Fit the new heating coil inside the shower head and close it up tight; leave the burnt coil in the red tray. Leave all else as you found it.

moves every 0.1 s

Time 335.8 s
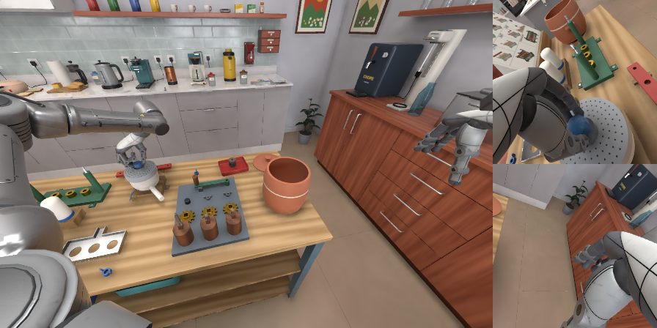C539 R609565323500600500531500595104t509490633i525612635m507613635r489613631e651548236 L385616387500600500595500531024t515469634i526429635m507429634r489456567e380539316 E518538

L499498498500550500500t503470489r500500497
L499498499500552500500t503470489r500500497
L499499499501553499500t503470489r500499497
L500498499501553499500t503469489r500499497
L500498499501553499500t503469489r500499497
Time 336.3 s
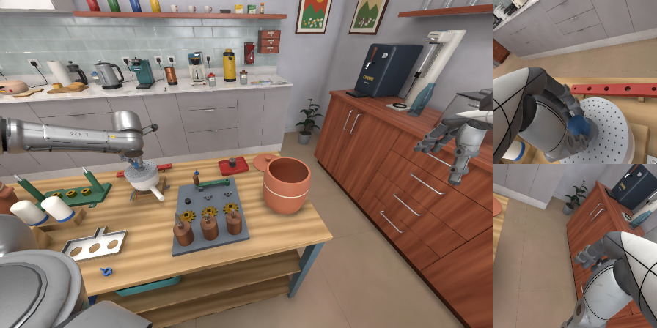C539 R609565323500600500531500595104t509490633i525612635m507613635r489613631e652549237 L385616387500600499579500439023t515469634i526429635m506430634r489455563e367535298 E518538

L500498499501553499500t503470489
L500498499501552499500t503470489r500499498
L501498499500552499500t503470489
L501498499501546499500t503470489r499499499
L500498499501539499500t502470489
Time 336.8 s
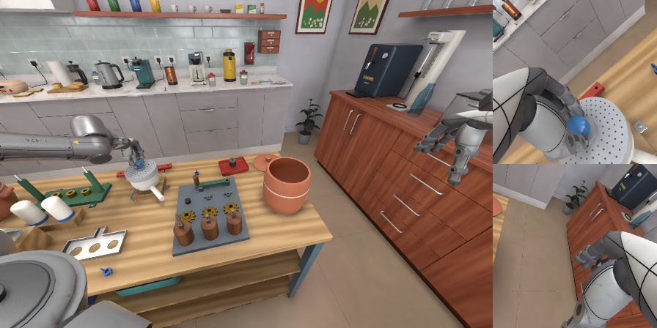C539 R609565323500600500531500595104t509490633i525612635m507613635r489613631e652549237 L385616387500600499500499400023t515469634i526429635m506430634r489454560e361532283 E518538

L500498499501534499500t502470489
L500498499500532500500t502470489
L500498499500531500500t502470489m501512496
L500498499500531500500t502470489
L501498499500533500500t502470489
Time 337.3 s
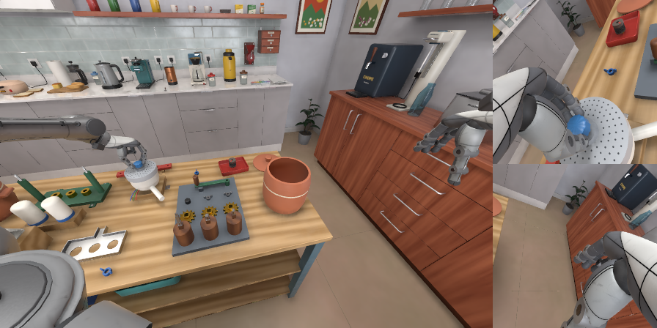C539 R609565323500600500531500595104t509490633i525612635m507613635r489613631e652549237 L384616387500600500445500417024t515469634i526429635m507429635r488454560e362532285 E518538

L501498499499537500500t502470488
L501498499499542500500t502470489
L502498499499547500500t502470489m499513495
L502498499499551500500t502470489e526520549
L502498499499553500500t502470489
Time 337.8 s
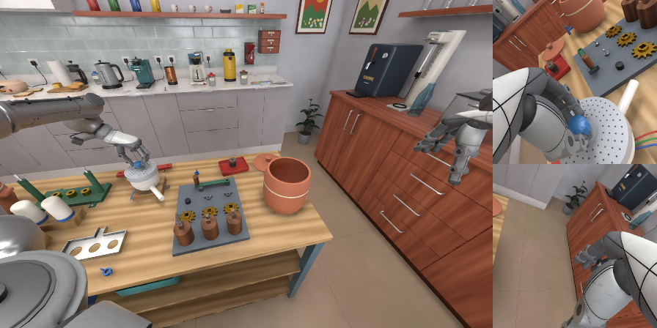C539 R609565323500600500531500595104t509490633i525612635m507613635r489613631e652548237 L385616387500600501401500485024t515469634i526429635m506430635r488454560e370539303 E518538

L502498499499553501500t502470489
L501498498499553501500t502470489m500512495e542523550
L501498498499553501500t502470488
L501498498499553501500t502470489e547516541
L501498498499553502500t502470489
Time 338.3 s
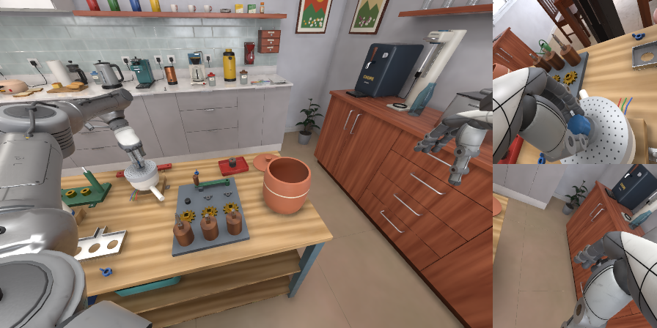C539 R609565323500600500531500595104t509490633i525612635m507613635r489613631e652548236 L384616387502600502433500574023t515469634i526429635m506430635r488454560e389549325 E518538

L501497498499553503500t502470489
L501497497499552502500t502470489e515498510
L501498497499541502500t502470489
L500498497499527502500t502470489
L500498498499515502500t502470488
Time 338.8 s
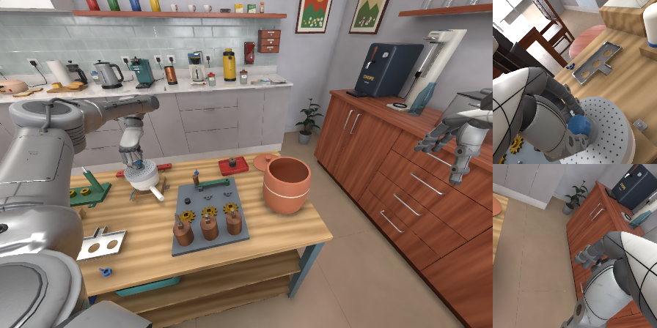C539 R609565323500600500531500595104t509490633i525612635m507613635r489613631e652548236 L385616387502600500499500600023t515469634i526429635m507430635r488454560e394548329 E518538

Lt502470488
Lt502470489
Lt502470489
Lt502470489
Lt502470489
L500498497t502470489
Lt502470489
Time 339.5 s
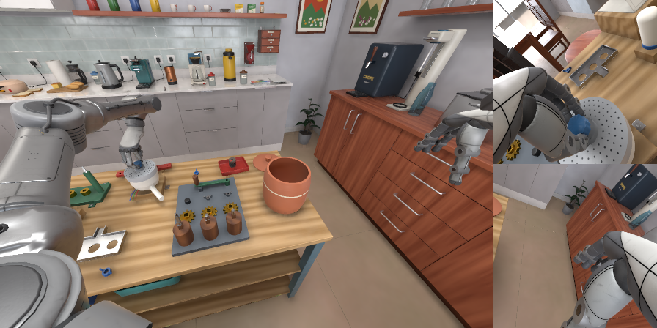C539 R609565323500600500531500595104t509490633i525612635m507613635r489613631e652548236 L385616387500600499501501600024t515469634i526429635m507430635r488454560e394548329 E518538

L499498497t502470489
Lt502470489
Lt502470489
Lt502470489
Lt501481494i498509497m500507497
L500497497501499500500t500497500i500502500m500501500
L500498497501498500500t500501500i500499500m500499500
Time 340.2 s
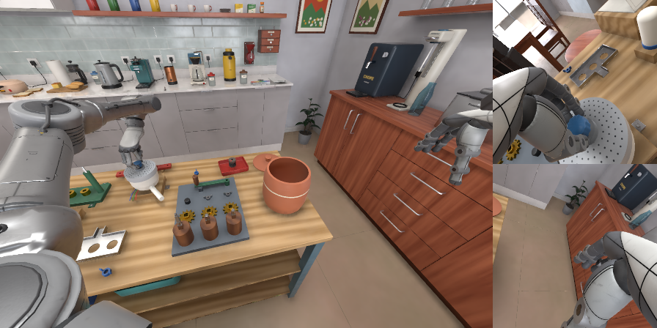C539 R609565322500600500531500595104t509490633i525612635m507613635r489613631e652548236 L384616387500600500500500600025t515470634i526429635m507429635r488454560e393547328 E518538

L499498497500498500500
L500498498500497500500t500499499i500499500m500499500
L501499499500494500500t500499499i500498500m500499500
L500499499500485500500t500502499i500495500m500496500
L500498498500467500500t499504500m500495500r500502504
